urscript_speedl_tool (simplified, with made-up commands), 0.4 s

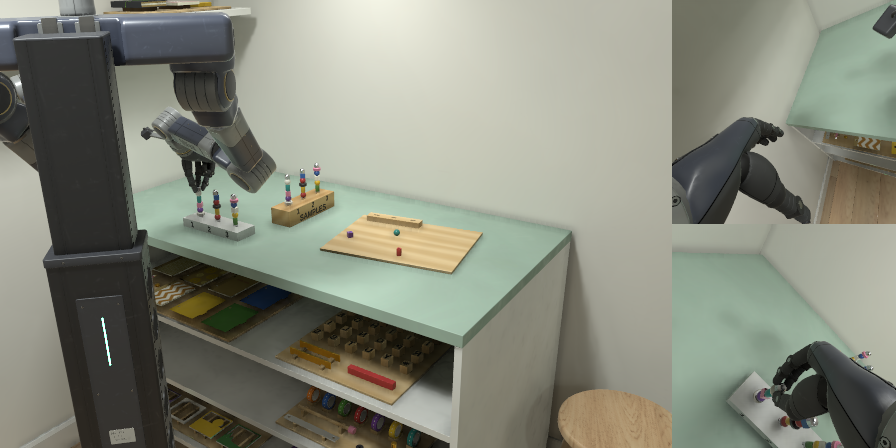R -410 563 1787, 0 100 0, 40 0 92, 6, tips 15 36 124, 24 56 125, 6 57 125, -9 41 58, -21 40 52. L -723 437 1651, 0 100 0, 17 0 -99, 96, tips 15 12 123, 21 -106 124, 4 -106 125, -13 -107 122, -28 -104 102. Base. Camera 683, -1 36 93, 100 2 0

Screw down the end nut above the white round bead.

right: speedl(in_tool([0.001, 0.000, 0.000, 0.01, 0.00, 0.89]), a=5)
right: rq_move(255)
right: set_thumb([0.003, 0.024, -0.010])
right: set_index([-0.003, -0.014, -0.005])
right: set_middle([0.001, -0.012, -0.007])
right: set_ring([-0.002, 0.002, -0.001])
right: set_little([0.000, 0.000, 0.000])
left: speedl(in_tool([0.000, 0.000, 0.000, 0.00, 0.00, 0.00]), a=5)
left: rq_move(0)
left: set_thumb([0.000, 0.000, 0.000])
left: set_index([0.000, 0.000, 0.000])
left: set_middle([0.000, 0.000, 0.000])
left: set_ring([0.000, 0.000, 0.000])
left: set_little([0.000, 0.000, 0.000])
set_base([0.000, 0.000, 0.000])
